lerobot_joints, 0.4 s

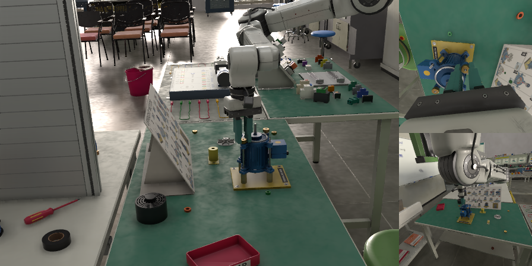R joints 30 77 -105 121 71 -85 169, 739 181 888, 0 0 -100, 97 25 0, 19. Torso joints 450. Base. Camera 866 1382 1369, 0 -93 -36, -100 2 -5
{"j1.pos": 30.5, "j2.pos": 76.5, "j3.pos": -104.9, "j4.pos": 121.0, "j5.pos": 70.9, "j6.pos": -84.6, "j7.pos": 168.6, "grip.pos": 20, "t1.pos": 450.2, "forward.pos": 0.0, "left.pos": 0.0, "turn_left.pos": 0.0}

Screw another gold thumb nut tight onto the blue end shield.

{"j1.pos": 30.5, "j2.pos": 76.5, "j3.pos": -104.9, "j4.pos": 121.0, "j5.pos": 70.8, "j6.pos": -84.6, "j7.pos": 168.6, "grip.pos": 36, "t1.pos": 450.2, "forward.pos": 0.0, "left.pos": 0.0, "turn_left.pos": 0.0}
